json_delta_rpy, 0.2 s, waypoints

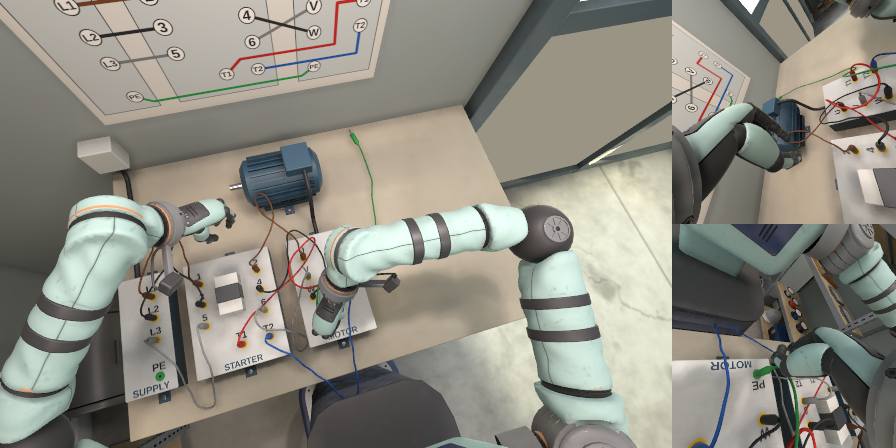R 354 57 131, 0 0 -100, -71 70 0, 0, tips 29 55 86, 17 35 54, 4 34 54. L 549 201 227, 0 0 -100, -54 84 0, 10, tips 13 -23 104, 13 -55 106, 6 -37 62. Base. Camera 331 86 781, 30 -14 -94, -27 -96 6

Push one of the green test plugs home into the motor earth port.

{"right": {"position": {"x": 1.4, "y": -0.4, "z": -24.4}, "thumb": {"thumb_x": 0.0, "thumb_y": 0.0, "thumb_z": -1.0}, "index": {"index_x": -0.1, "index_y": -0.1, "index_z": 0.0}, "middle": {"middle_x": 0.1, "middle_y": -0.5, "middle_z": 0.3}}, "left": {"position": {"x": 0.3, "y": -0.1, "z": -0.3}, "thumb": {"thumb_x": -0.1, "thumb_y": -0.1, "thumb_z": 0.0}, "index": {"index_x": 0.0, "index_y": 0.2, "index_z": 0.0}, "middle": {"middle_x": 0.0, "middle_y": -0.1, "middle_z": 0.2}}}
